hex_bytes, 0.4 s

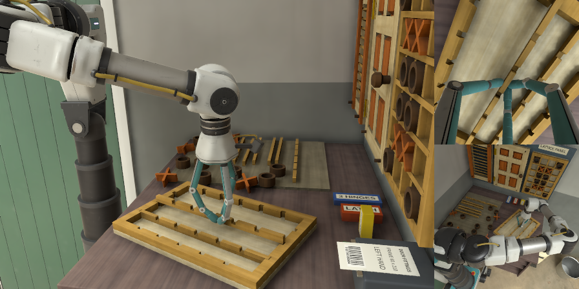R -12 417 734, 0 100 7, -59 6 -81, 6, tips 0 -12 199, 5 6 197, -5 6 197. Base. Camera 458, -1 32 95, 100 4 0

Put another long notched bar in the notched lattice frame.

80480181D800800800FFF8007E380C81C80480C7E980A806800800800
